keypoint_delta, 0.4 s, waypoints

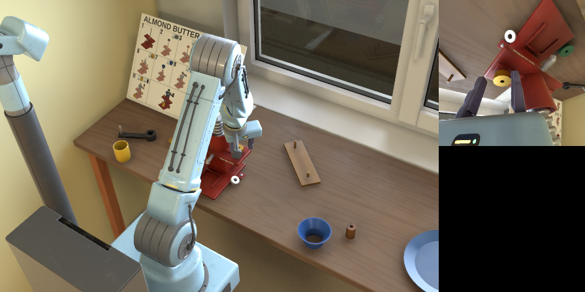R -40 1169 1229, -7 99 11, -96 -4 -26, 45. Camera 1295, -5 68 73, 100 7 0

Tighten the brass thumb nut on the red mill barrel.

R516500502450499520524499434
